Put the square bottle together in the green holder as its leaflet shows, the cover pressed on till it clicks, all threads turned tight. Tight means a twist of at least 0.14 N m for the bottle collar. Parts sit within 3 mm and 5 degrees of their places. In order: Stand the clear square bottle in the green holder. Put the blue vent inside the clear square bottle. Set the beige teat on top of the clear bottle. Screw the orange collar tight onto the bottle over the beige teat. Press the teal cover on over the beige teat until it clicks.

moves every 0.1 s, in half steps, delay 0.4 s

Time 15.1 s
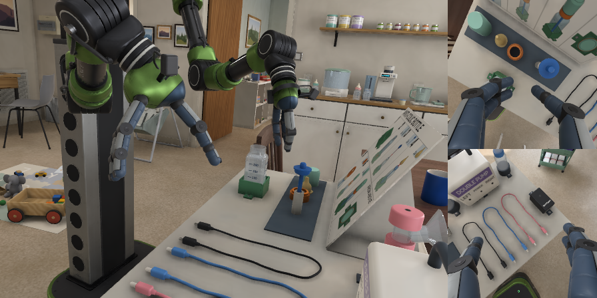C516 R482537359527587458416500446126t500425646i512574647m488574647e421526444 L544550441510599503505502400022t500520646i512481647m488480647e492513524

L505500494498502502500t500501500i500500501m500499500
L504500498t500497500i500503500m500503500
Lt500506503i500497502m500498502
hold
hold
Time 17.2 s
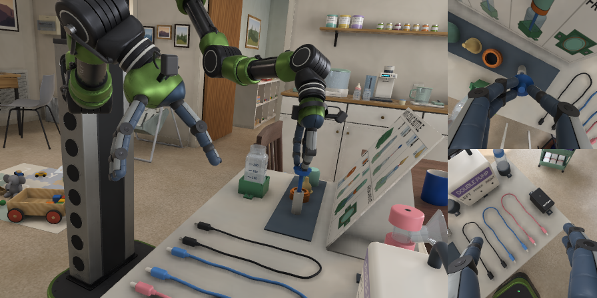C516 R482537359527587458416500446126t500425646i512574647m488574647e421526444 L551557432500600500498500400014t500516646i512485647m488485647e499505519

Lt500495500m500505500
Lm500505500
Lt500498499i500502499m500502499
Lt500495498i500505498m500504498
Lt500491496i500508497m500506497
Lt500490496i500508497m500507497
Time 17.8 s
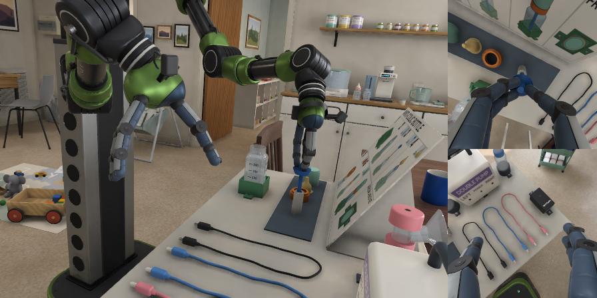C516 R482537359527587458416500446126t500425646i512574647m488574647e421526444 L551557432500600500498500400006t500512646i512489647m488489647e499505519

L500490502i500508497
L500470502
L500448502
L500432502
L498426502
L498424502
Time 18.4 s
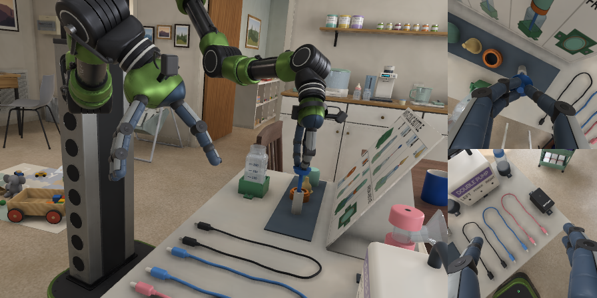C516 R482537359527587458416500446126t500425646i512574647m488574647e421526444 L551557432500600500498500400004t500511645i512489647m488490646e499505519

L493424509
L484424525
L468426547
L449430572
L436434591
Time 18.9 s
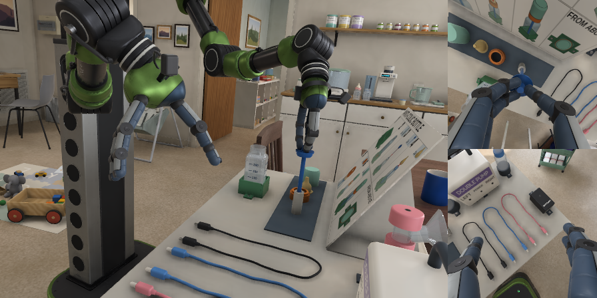C516 R482537359527587458416500446126t500425646i512574647m488574647e421526444 L551543432500600500498500400004t500511645i512489647m488490646e500503517

L427440602
L424446604
L427456600
L436470589
L450486570
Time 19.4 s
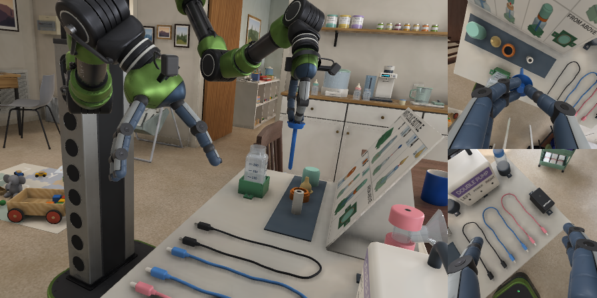C516 R482537359527587458416500446126t500425646i512574647m488574647e421526444 L543528443501600499498499400004t500511645i512489647m488490646e494512525

L465496549
hold
L491500511
hold
hold
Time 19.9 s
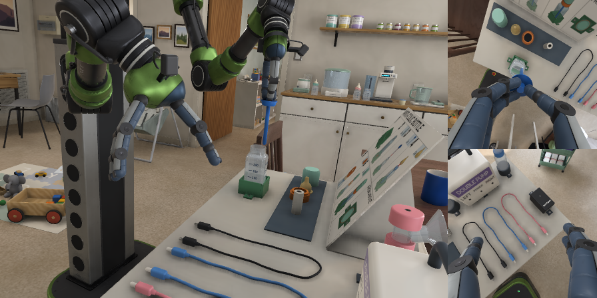C516 R482537359527587458416500446126t500425646i512574647m488574647e421526444 L529521461501600499498499400004t500511645i512489647m488490646e487519534

hold
L500520502500500498500
L500544502
L500576502
L498596502
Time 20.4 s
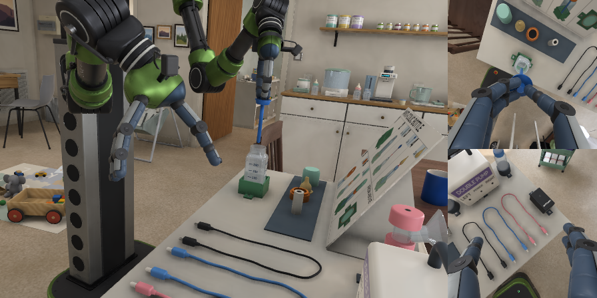C516 R482537359527587458416500446126t500425646i512574647m488574647e421526444 L528522463500600500498500400004t500511645i512489647m488490646e487520534

L498608504
L498606504
L500588504
L500570504
L500550502
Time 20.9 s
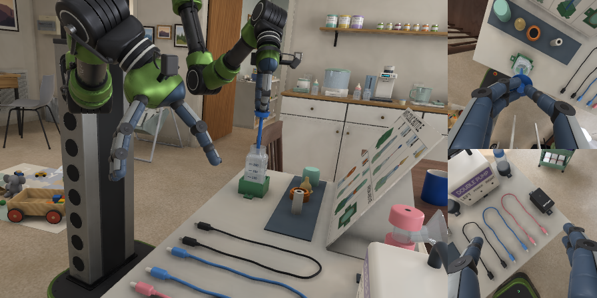C516 R482537359527587458416500446126t500425646i512574647m488574647e421526444 L528534463501600501498501400003t500511645i512489647m488490646e482523540

L500534502
L498524502
L498518504
hold
hold
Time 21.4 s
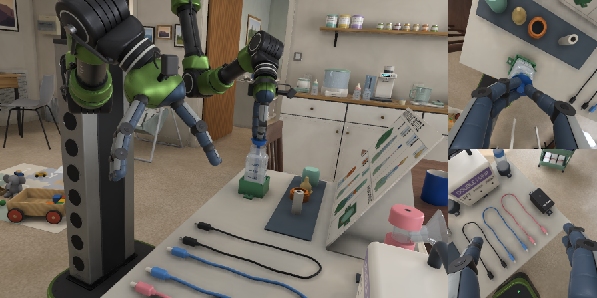C516 R482537359527587458416500446126t500425646i512574647m488574647e421526444 L528550463501600501498501400003t500511645i512489647m488490646e479526544

L500502502
hold
hold
hold
L500502502500496500500t500496498i500504498m500503499
